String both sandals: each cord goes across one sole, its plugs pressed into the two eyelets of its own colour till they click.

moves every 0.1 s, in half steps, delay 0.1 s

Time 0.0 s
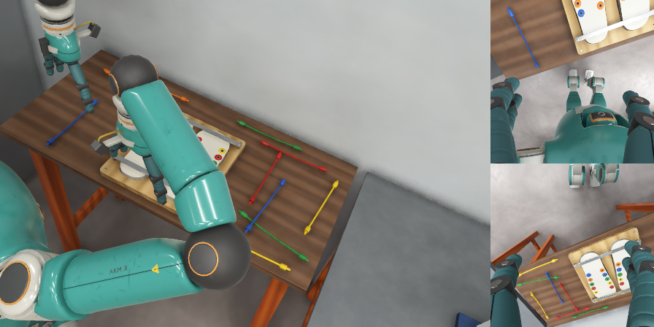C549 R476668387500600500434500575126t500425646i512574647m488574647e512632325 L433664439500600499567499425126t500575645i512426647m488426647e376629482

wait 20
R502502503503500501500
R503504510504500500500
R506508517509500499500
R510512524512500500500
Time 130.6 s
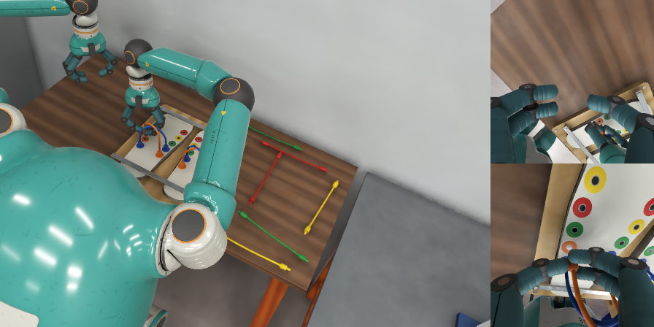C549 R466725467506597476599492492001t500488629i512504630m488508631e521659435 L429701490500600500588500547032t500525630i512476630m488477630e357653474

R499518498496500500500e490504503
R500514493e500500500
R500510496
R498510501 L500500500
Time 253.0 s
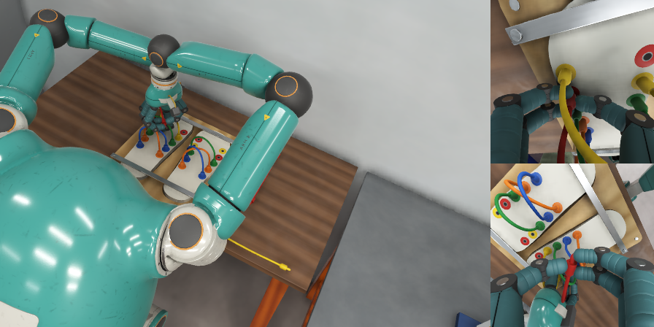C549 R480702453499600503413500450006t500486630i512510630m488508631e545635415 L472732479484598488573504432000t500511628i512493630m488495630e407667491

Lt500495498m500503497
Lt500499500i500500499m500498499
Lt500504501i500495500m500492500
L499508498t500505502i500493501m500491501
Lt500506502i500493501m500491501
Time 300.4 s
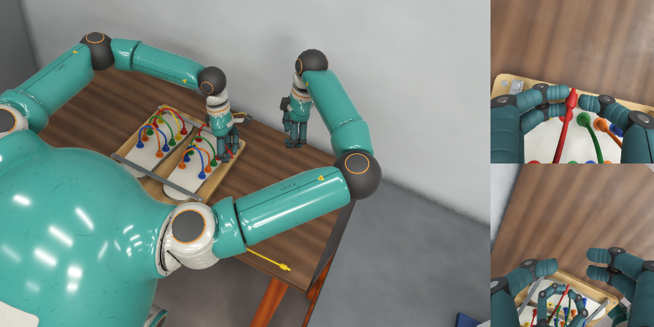C549 R563700453500600500513500401032t500475629i512524631m488524631e578649380 L528726452531592478473486405008t500515630i512489631m488490631e437674483

Lt500501500i500503500m500505500
Lt500499498i500502498m500501499
Lt500496497i500503497m500502498
Lt500493496i500504497m500502497
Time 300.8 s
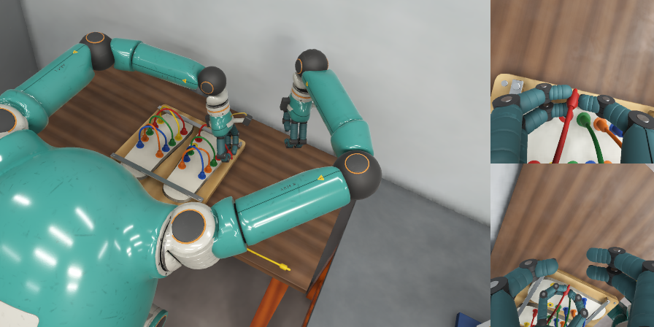C549 R563700453500600500513500401032t500475629i512524631m488524631e578649380 L528726452531592478473486405005t500514629i512492631m488493631e437674483

Lt500494497
Li500506497m500503498
L498498501501498502500t500495498m500504499
L498488508504488514500
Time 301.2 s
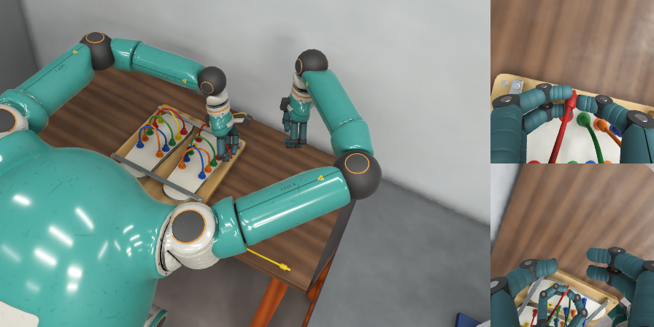C549 R563700453500600500513500401032t500475629i512524631m488524631e578649380 L528726452531592478473486405002t500512628i512492630m488493629e437674483

L499476517509478527500t500494497m500504498
L500468523513468534500i500506497m500505498
L498466527517460539500t500494497
L492474521522458540500
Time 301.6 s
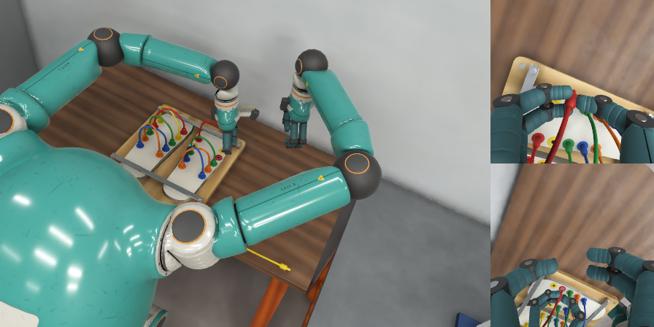C549 R563700453500600500513500401032t500475629i512524631m488524631e578649380 L527721457515598489495489401001t500512629i512492630m488494630e443667479

L485490509524460537500
L475514494523466530500
L471536483519472524500
L477540481513484513500
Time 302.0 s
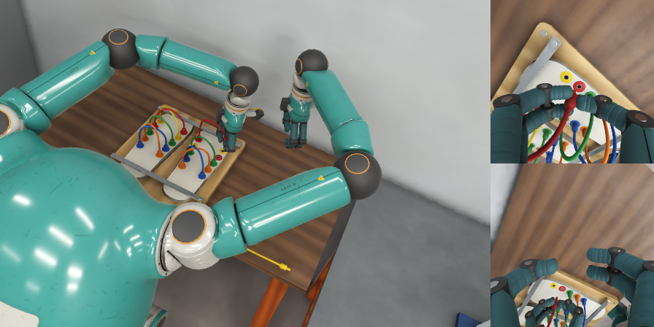C549 R563700453500600500513500401032t500475629i512524631m488524631e578649380 L522721458489599505523508403001t500511629i512492630m488495630e454660470

L488532484506494506500
L495518491502498503500
hold
hold
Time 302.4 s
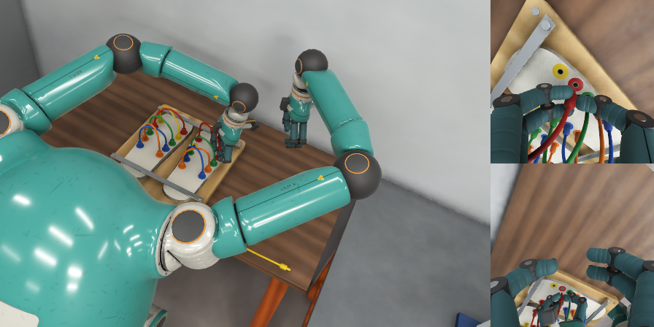C549 R563700453500600500513500401032t500475629i512524631m488524631e578649380 L519727455484598509528513405000t500511629i512492630m488495630e456662468

hold
L504512500501500506500
L506522499503500512500
L501520497502500511500
L495514499
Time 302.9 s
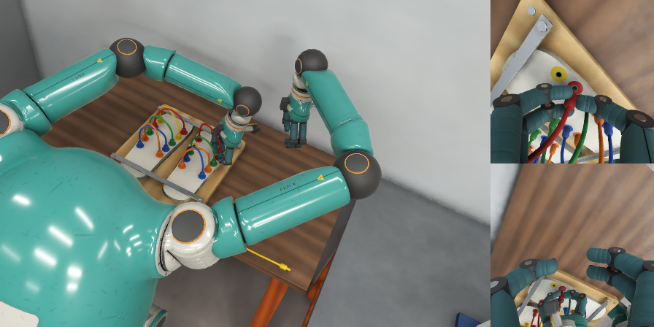C549 R563700453500600500513500401032t500475629i512524631m488524631e578649380 L520729455479597510527515405000t500511629i512492630m488495630e459664466

L495512499
L500510500
L502512499
L502516499
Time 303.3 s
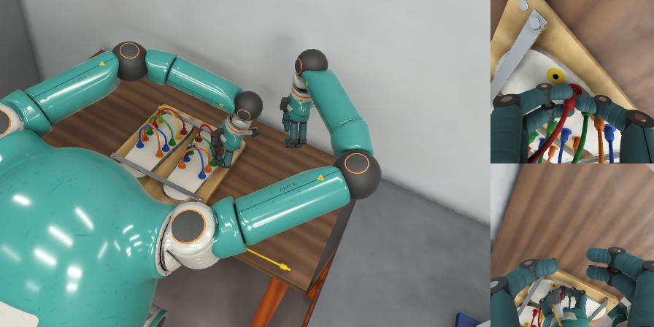C549 R563700453500600500513500401032t500475629i512524631m488524631e578649380 L519731455478597510527516405000t500511628i512492630m488496629e460665465

hold
L499510498500500500500
hold
hold
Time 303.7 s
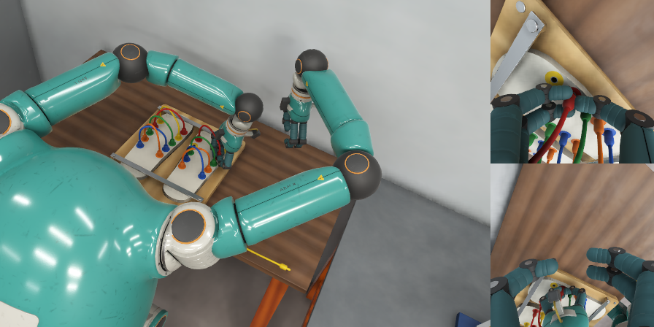C549 R563700453500600500513500401032t500475629i512524631m488524631e578649380 L520732455478597510527516405000t500510627i512492629m488496629e460666465

Lt500496499i500506498m500502499
Lt500500501i500502500m500497501
Lt500503502i500497501m500492501
Lt500505502i500495501m500491501
Lt500505502i500495501m500491502
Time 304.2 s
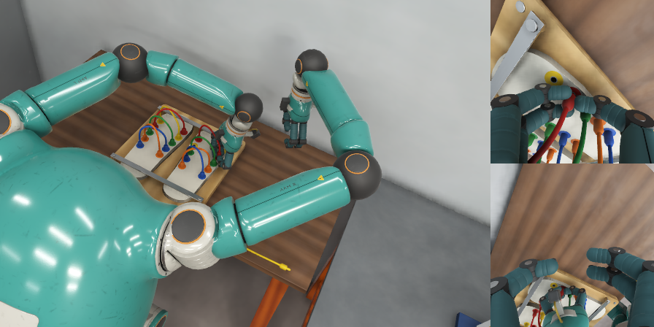C549 R563700453500600500513500401032t500475629i512524631m488524631e578649380 L520733455478597510527516405001t500510628i512491630m488494629e460666465

Lt500504502m500492502
L500500500499500498500t500504503i500497501m500495501
L500492500496500493500t500505503m500499500
L501482502490500480500t500504503i500499501m500502500
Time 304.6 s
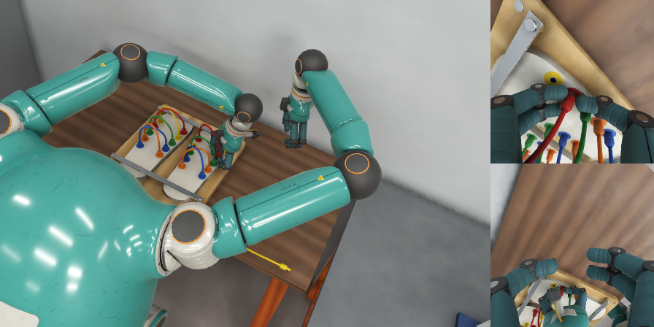C549 R563700453500600500513500401032t500475629i512524631m488524631e578649380 L519733455478597510527516405010t500513628i512486630m488485631e460666466

L501468502484500465500t500501501i500501500
L501468502485500467500t500499500
L500484500492500484500t500498499
L502496499
